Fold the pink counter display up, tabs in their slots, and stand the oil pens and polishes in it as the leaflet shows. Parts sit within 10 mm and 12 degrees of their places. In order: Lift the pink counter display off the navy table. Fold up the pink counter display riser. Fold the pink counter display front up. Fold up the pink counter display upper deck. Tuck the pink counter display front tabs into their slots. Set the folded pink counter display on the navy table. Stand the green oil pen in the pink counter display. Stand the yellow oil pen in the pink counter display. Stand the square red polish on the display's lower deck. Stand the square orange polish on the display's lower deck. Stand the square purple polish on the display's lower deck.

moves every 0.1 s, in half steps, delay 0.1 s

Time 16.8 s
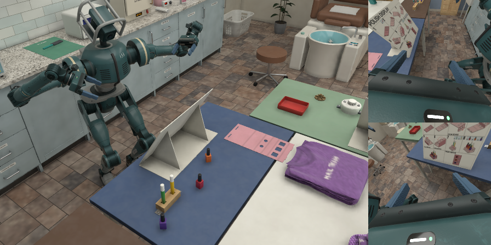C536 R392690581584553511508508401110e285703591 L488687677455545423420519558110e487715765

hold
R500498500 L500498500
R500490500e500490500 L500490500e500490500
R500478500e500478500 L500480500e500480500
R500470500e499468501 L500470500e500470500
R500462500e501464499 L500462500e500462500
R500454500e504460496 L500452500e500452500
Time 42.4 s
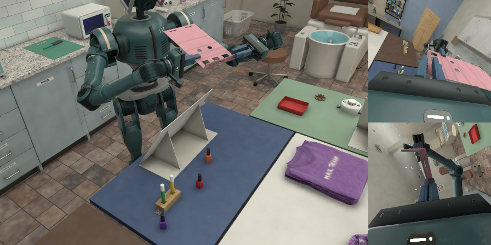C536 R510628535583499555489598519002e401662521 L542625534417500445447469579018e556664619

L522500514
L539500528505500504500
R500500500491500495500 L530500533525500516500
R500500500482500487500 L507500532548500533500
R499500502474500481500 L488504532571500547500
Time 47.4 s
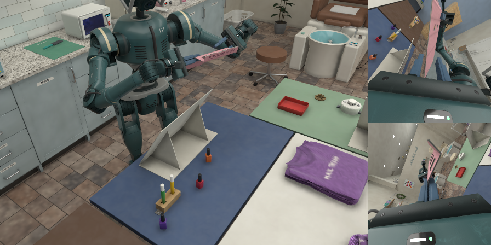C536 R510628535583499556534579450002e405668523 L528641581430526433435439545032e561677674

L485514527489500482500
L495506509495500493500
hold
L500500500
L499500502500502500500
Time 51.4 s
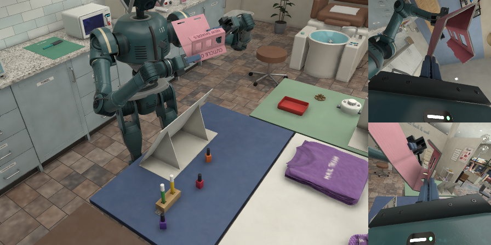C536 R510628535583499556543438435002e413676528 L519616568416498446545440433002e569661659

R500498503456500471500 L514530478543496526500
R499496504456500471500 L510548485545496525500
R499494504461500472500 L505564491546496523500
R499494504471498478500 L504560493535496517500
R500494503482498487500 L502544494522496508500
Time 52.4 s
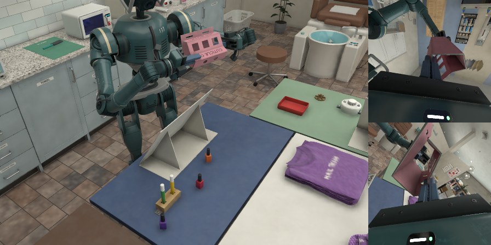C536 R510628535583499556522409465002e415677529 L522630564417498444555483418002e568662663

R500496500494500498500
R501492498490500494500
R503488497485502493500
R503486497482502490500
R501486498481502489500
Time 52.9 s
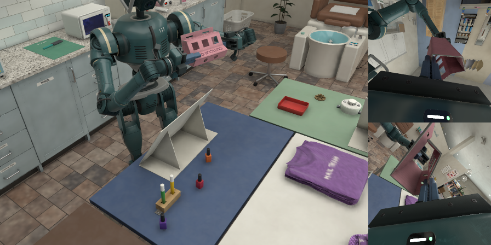C536 R510626535583499556517405473002e416676529 L522630564417498444556483419002e568662664

R499490502482502490500
R496496505481504489500
R494498508479504488500
R494500508478502486500
R494502510476500485500
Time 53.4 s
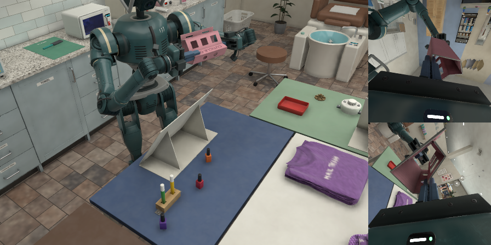C536 R509624536583499556505401490002e416677529 L522630564417498444555482418002e568662663

R495502512476500485500 L501502498504498498500
R494502513476500485500
R494504513478500486500
R493504515478498486500e502510507
R493504515476498488500e505510507
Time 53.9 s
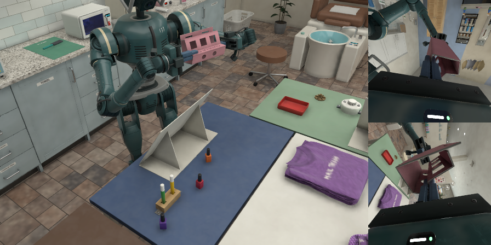C536 R507625538584498555492401510002e415679530 L522630565416499445554482418002e568662663

R493506518476498488500e503508505
R493508518484496491500
R492510519
R493510518494496500500
R494508516496494502500
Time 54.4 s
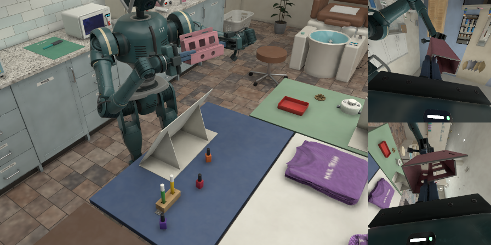C536 R505626540585498553484403521002e414682532 L521631565416499446553483417002e568662663

hold
hold
hold
hold
hold
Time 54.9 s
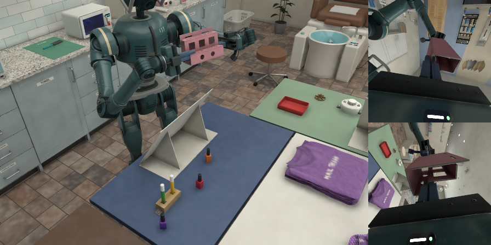C536 R505627541584498554484403521002e414683532 L521631565416499445554483418002e568662663

R501502508496496502500
R499500510494496500500
R498498509500496503500
R499496507505496507500
R499496507506496508500
R499496507509496508500
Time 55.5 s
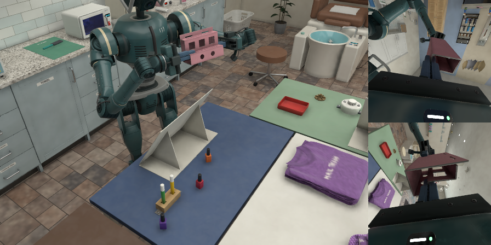C536 R505626541584498554486403519002e414682532 L522630565416498445554482418002e568662663

R499496507511496509500
R500496506509496508500
R500496506508496506500
R500498506508496506500
R499498507
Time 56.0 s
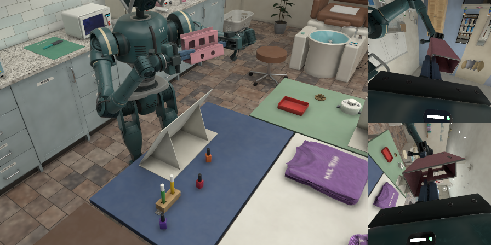C536 R505625541584499554491401513002e414681531 L522630565416498445554484418002e568662663

hold
hold
hold
R500500500500500500500
hold
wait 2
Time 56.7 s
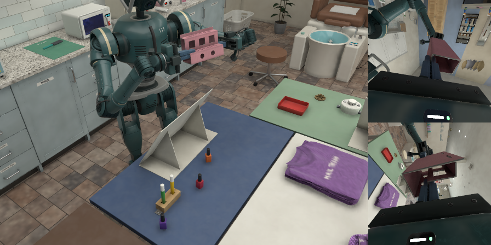C536 R505625541584499554491401512002e414681531 L522630564416498445554483418002e568662663

L501502498
R500500500500500500500
hold
hold
hold
R500500500500500500510
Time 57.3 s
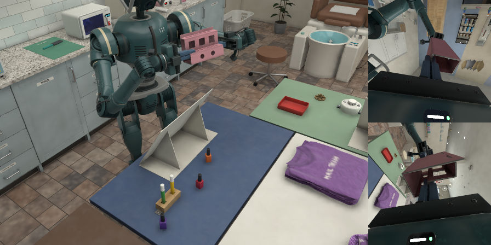C536 R505625541584498555490401512002e414681531 L522630564417498445555483418002e568662663

hold
R500500500
hold
R498500499
R485500496503498505500
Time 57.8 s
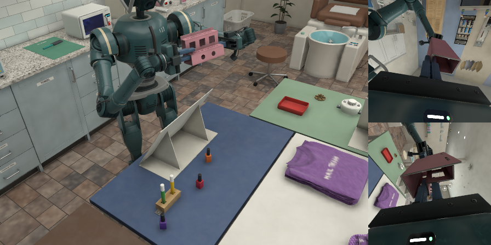C536 R505625541584498555490401512012e414681531 L522631564417500444556483419002e568662664

R469498487
R460498479
R461498475502500501540 L503500500498500499500
R476498482511510518540 L504504498485500490500
R493494489524520536540 L504510498468500478500
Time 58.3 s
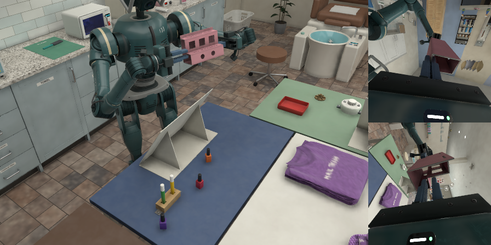C536 R497625537585502553497400508022e408680529 L522631564417500444555478419002e568662663

R501492496534526550540 L501514498453500468500
R500492497537528555537 L501516496447500463500
R498492496536530557500 L502516494443500462500
R498492496536530557500 L505516491441500461500
R497492497537530555500 L506516490443500459500
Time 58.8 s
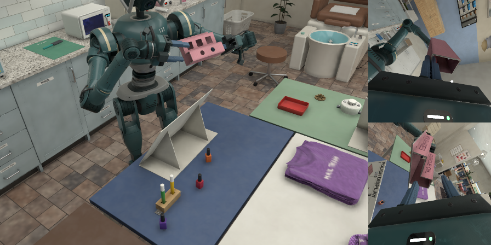C536 R497623536588531537542414472067e402663521 L523635563417499444540428443002e566669661

R496492499539530556500 L508512488443500459500
R494492500539532556500 L509510486441500461500
R493490502536530557500 L509508486443500462500
R493490502536530557500 L510506488449500465500
R495490506536528554500 L508504491456500471500
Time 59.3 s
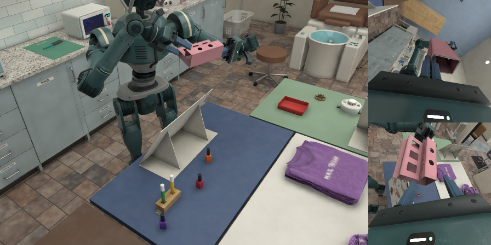C536 R495620536572562531563459434068e407642519 L525638560417500444508401488002e563675655

R517492517529524546500 L505502494473500482500
R544492532523520535500
R559496542518516528500
R557504541516514524500
R548518533510508516500
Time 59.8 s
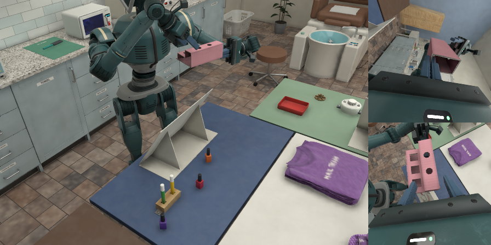C536 R506619544555576535558496418068e422629523 L526638559417499444500400500002e563677653

R539530525505504507500
R532536522503502503500
R525534516500502500469
R517522511
hold
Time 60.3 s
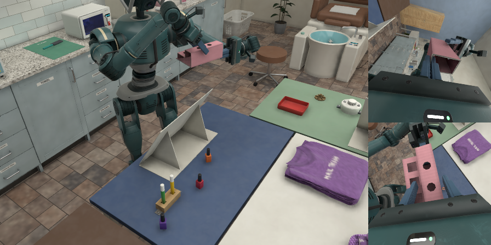C536 R514627549553577535556500417054e428631525 L526638559417499444501400500002e563677653

R500502500
hold
hold
hold
R499500502500498500493
R499500502500498500504
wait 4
B500499501
B500497505
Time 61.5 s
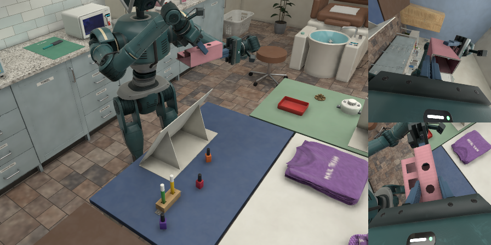C536 R514627549553577535556500417042e427632525 L525638559417500444500400500002e562677653

B499494510
B499489516
L500498497 B498485521
B498482527
B498479532
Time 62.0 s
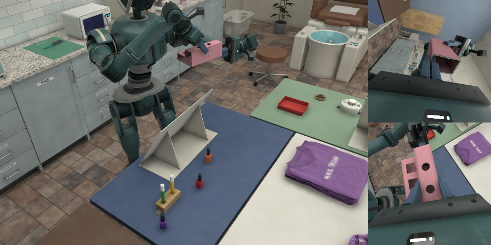C536 R514627551551577539561500421042e429632521 L525638562421500439500400500002e556677658

B498475537
B498472542
B498470546
B498468549
B497465552
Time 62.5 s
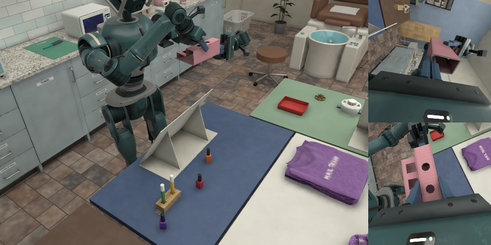C536 R514627556544577546573500431042e435632514 L523638569431500427500400500002e538677668

R498500501 B497464554
B497462557
B498461559
B498460560
B497460560
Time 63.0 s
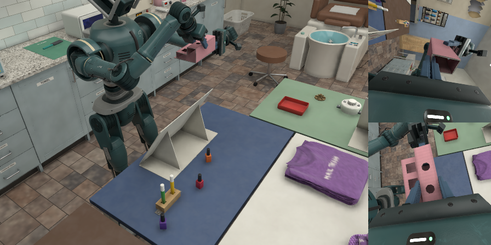C536 R512627563533577554586500448042e444632505 L519638577448500415500400500002e513677678

B497461559
B497461559
B498462558
B498463556
B498464553
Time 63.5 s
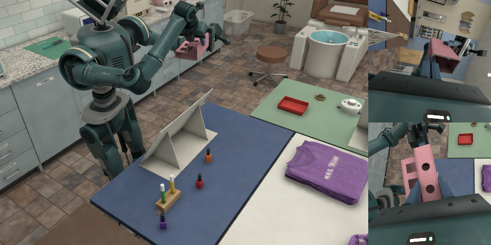C536 R509627569521577560595500468042e455632498 L513638584468500405500400500002e485677682

B497466551
B497468548
B497471544
B498474539
B498477535
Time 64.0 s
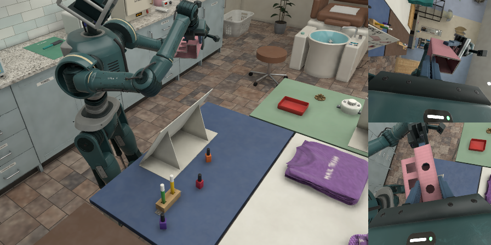C536 R506627574510577563599499485042e465632494 L506638589484500401500400500002e463677680

B498480530
B498484525
B499488519
B499491513
B500495508
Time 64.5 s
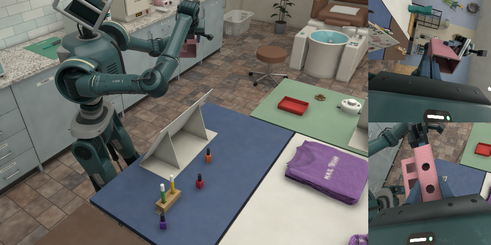C536 R504627576505577564600500493042e470632493 L503638591493500400500400500002e452677678

hold
hold
hold
hold
hold
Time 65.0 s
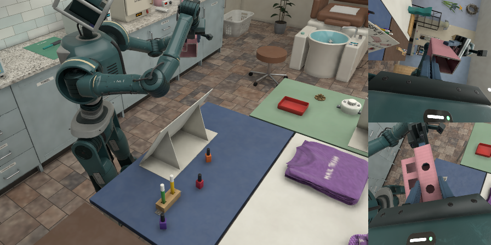C536 R504627576504577564600500494042e471632493 L503638591493500400500400500002e451677678

R500500500500500500500 L500500500500500500500 E495502
E474508
E442519
E408529
E387536
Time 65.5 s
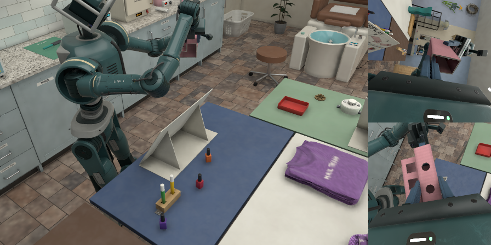C536 R504627576504577564600500494042e471632493 L503638591493500400500400500002e451677678

E384537
E401532
E434522
hold
hold
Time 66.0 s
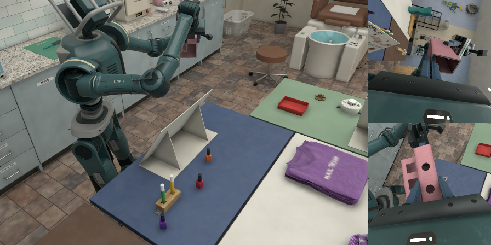C536 R504627576504577564600500494042e471632493 L503638591493500400500400500002e451677678

hold
hold
hold
hold
L500500500500500500512
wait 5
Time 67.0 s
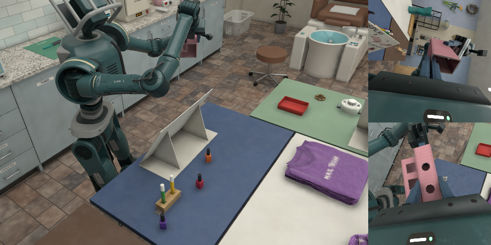C536 R504627576504577564600500494042e471632493 L503638591493500400500400500012e451677678

hold
L501500514
L502500530
L503500542
L503502545500500500526
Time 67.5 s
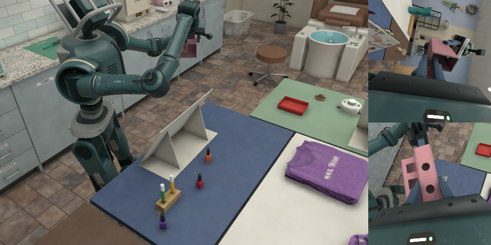C536 R504627576504577564600500494042e471632493 L504638596493500400500400500014e450676680

L503504555503500498500
R500502497 L504506566508498494500
R502516476500504500500 L506518555520494480500
R505534449500508500500 L508532534535490467500
R510550419500512500500 L508538511543486461500
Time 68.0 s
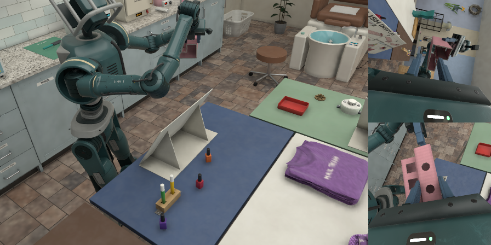C536 R504630573506577563600499492042e469635488 L505641610497511401490401490040e445671686

R510562401500514500500 L510538503545486460500
R511568396501516502500 L510538503545486457500
R512568397500516503500 L509536506545486457500
R512568397498516501500 L509536506545486460500
R509568397498516501500 L510534507545486460500
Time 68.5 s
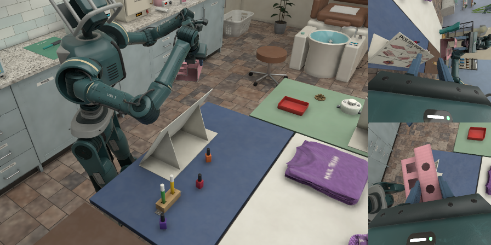C536 R507646547514577562597500478042e458648466 L507651611521547414459424449040e441664692

R511568396500516500500 L512534506544486458500
R511568396500516500500 L513532508545486457500
R511570396498516501500 L511530509545486460500
R511570396498516501500 L510528510545484460500
R511568396500518500500 L510526510542486462500
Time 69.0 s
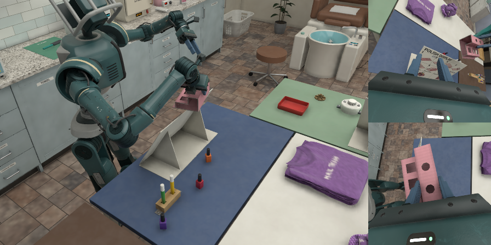C536 R510665519523578559593500463042e440657450 L510660613551563442447471421040e438659695

R511568396500516500500 L510522507537488466500
R511570396500516500500 L506512505524492478500
R511570396500516500500
R511568396498518501500 L500500500502500499500
R509568394498518501500
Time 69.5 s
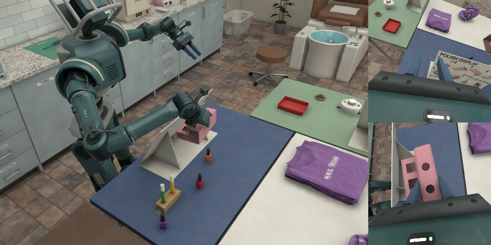C536 R512683491532578554587500450042e424660443 L511663614568562460450500414040e438660695

R509568397500516500500
R509570397500516500500
R511568396500516500500
R511568396498518501500
R509572400498518501500
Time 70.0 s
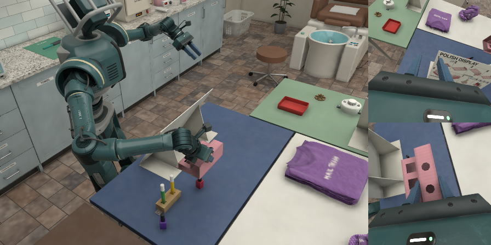C536 R514701463539578549578500437042e419662441 L511663614568562460449500414040e438660695

R509578407498518501500
R508594430500518500500
R507608455500518500500
R505610479498514501500
R504598495497510500500
